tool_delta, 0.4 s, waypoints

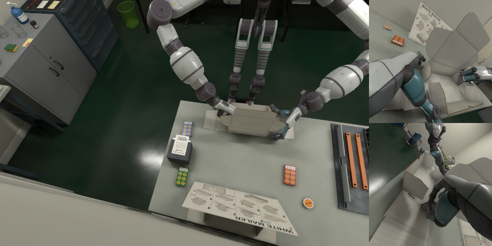R 139 1059 545, 4 92 -39, 96 -14 -23, 0, tips 25 48 132, 31 65 134, 9 56 79. L 368 1057 541, -88 44 20, 22 0 98, 119, tips 22 45 130, 30 -160 130, 6 -160 131. Base. Camera 1094, -10 88 47, 99 12 0

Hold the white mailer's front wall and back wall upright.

R501500502500500500500t506513494i499488492m500500500 L500499513500499500500t500500500i500500500m500500500 B500500500
